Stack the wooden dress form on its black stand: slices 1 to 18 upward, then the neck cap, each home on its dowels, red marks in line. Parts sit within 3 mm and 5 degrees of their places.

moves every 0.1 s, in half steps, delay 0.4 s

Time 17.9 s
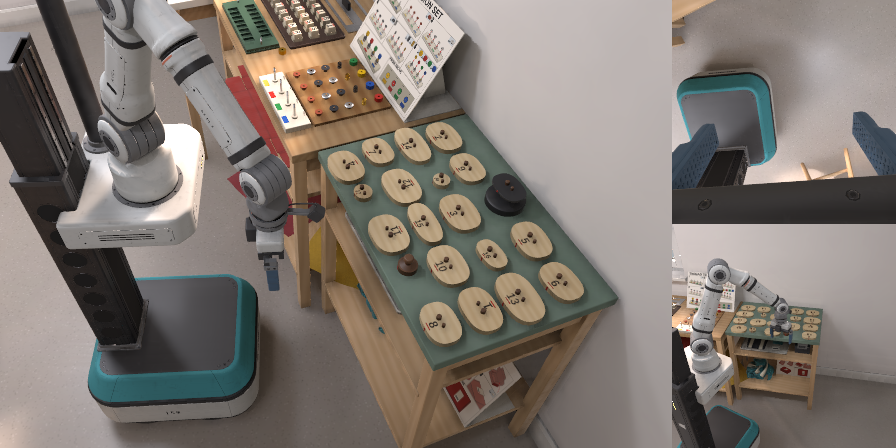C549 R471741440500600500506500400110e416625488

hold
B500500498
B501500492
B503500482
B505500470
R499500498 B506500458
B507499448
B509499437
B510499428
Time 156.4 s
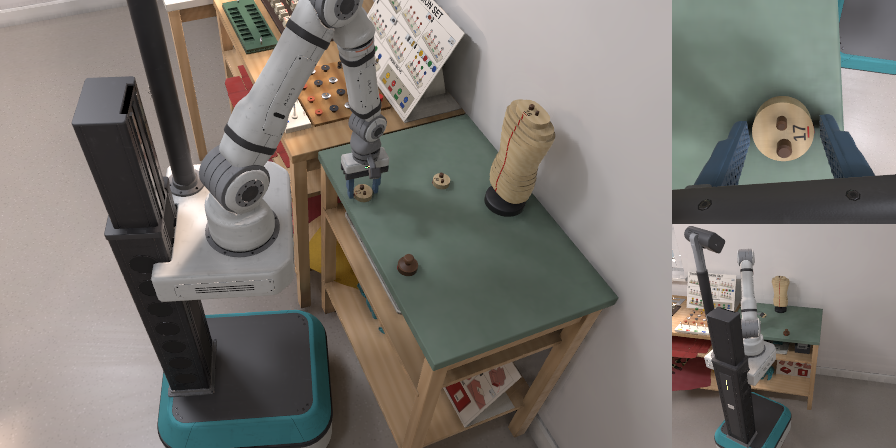C549 R519788531500600500405500470057e498640515

hold
hold
hold
hold
hold
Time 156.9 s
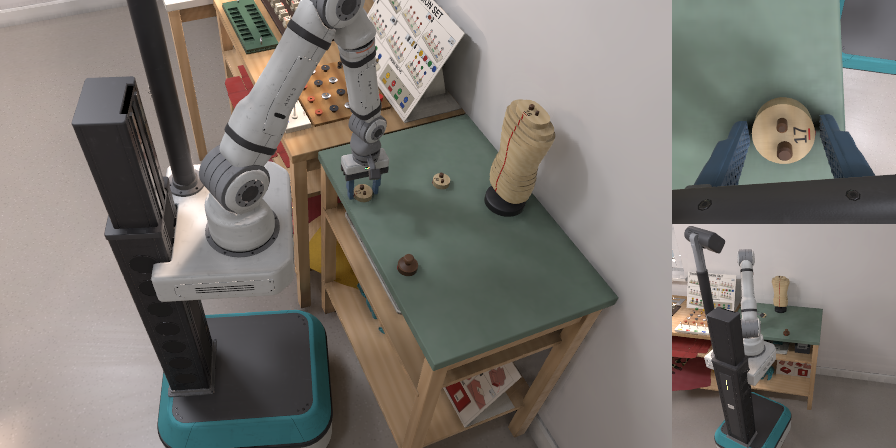C549 R519788531500600500404500471056e498640515

R500488500
R500468500
R514444498
R536422496500498500500
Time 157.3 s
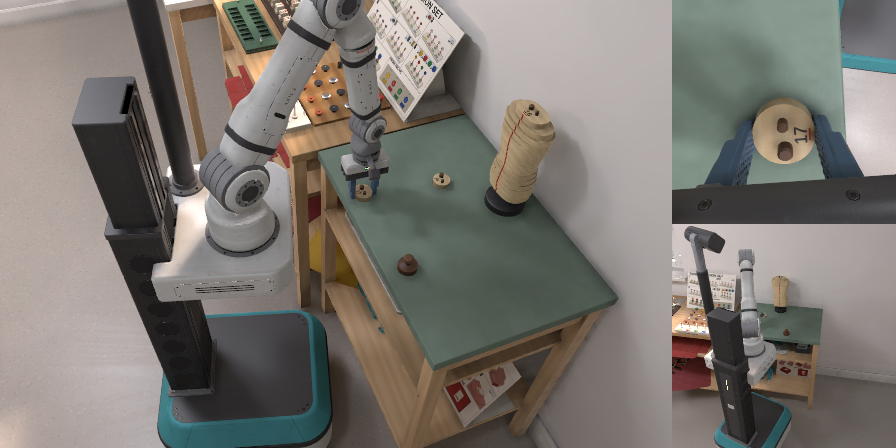C549 R519788531500600500404500471047e498640515

R559412496
R572414497
R578420497500498500500
R580422497
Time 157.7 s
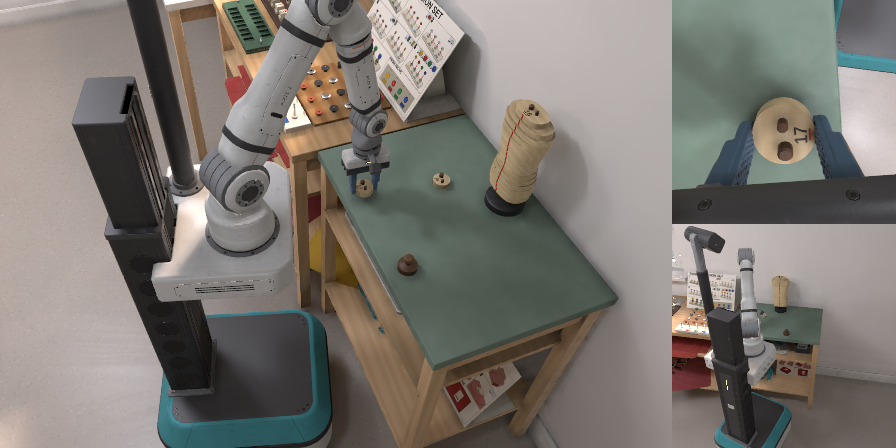C549 R521779531500600500404500471047e492633508

R581420494498498499500
R581422494498498499500
R580422497500498500500
R580422497500498500500
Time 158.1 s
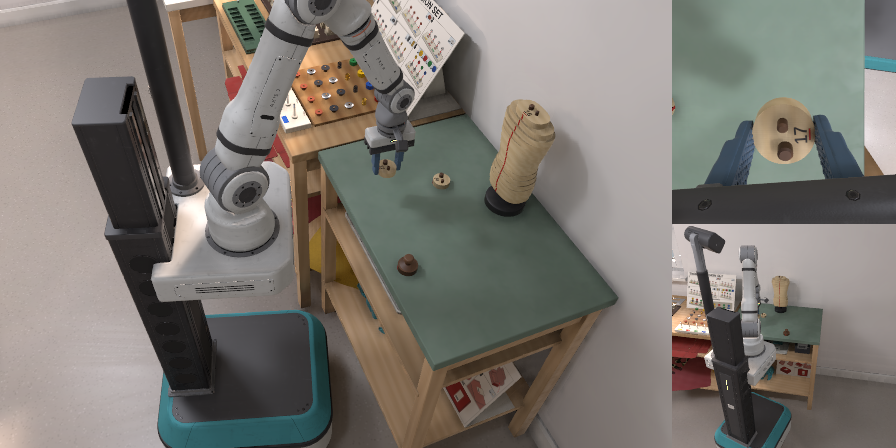C549 R537761531500600501405500469047e488629500

R580422497500498500500
R580424497500498500500
R579424495500498500500
R580422497499498498500
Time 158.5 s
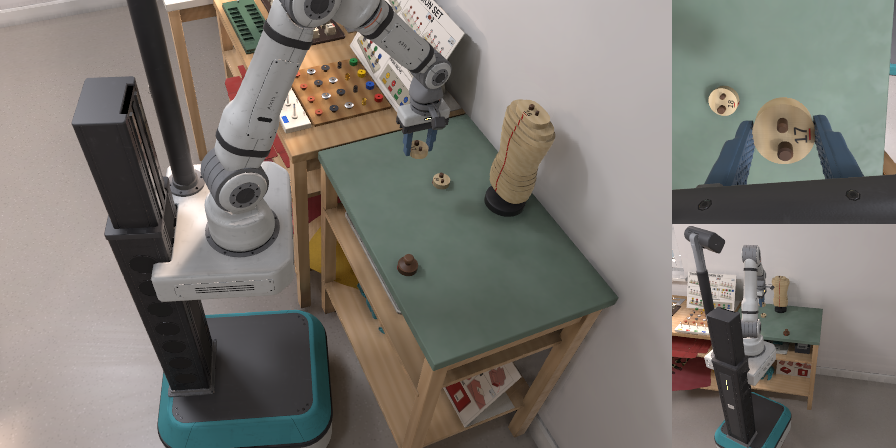C549 R554743530500600500405500468047e489629497

R580422497499498498500
R582424496500498500500
R588432494500498500500
R594442495500496500500
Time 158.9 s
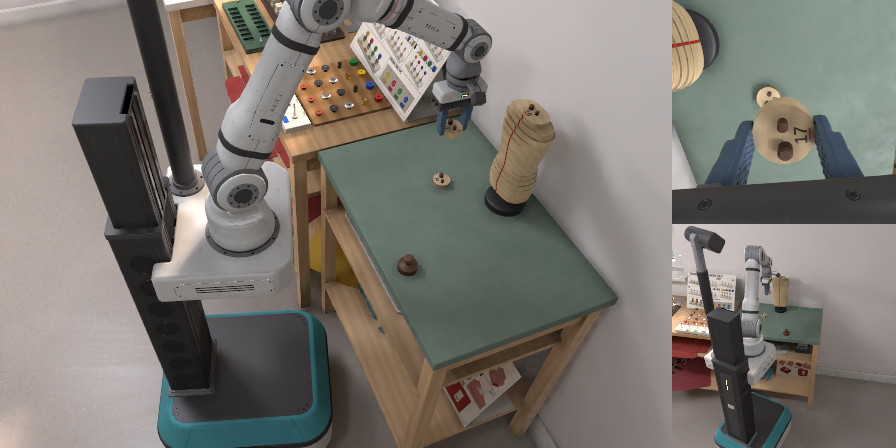C549 R572726529500600500406500466047e495631496

R598460496
R603484496
R584504497499498498500
R551518498
